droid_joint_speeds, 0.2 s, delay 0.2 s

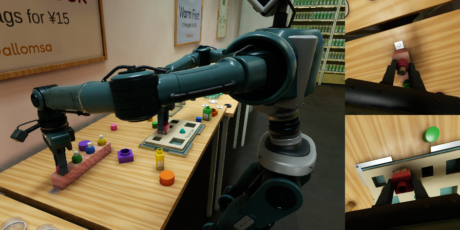R joints 85 1 -98 86 -95 81 -101, 399 80 905, 0 0 -100, 12 -99 0, 39. L joints 83 63 -94 70 -90 80 -104, 501 482 907, -1 2 -100, 93 -36 -1, 27. Torso joints 413. Base. Camera -37 808 1283, 44 -82 -36, -88 -48 1

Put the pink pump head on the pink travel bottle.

[0.00, 0.00, 0.00, 0.00, 0.00, 0.00, 0.00, 0.51, 0.06, 0.02, 0.02, 0.03, 0.00, 0.09, 0.23, 0.80, 0.001, 0.000, 0.000, 0.00]
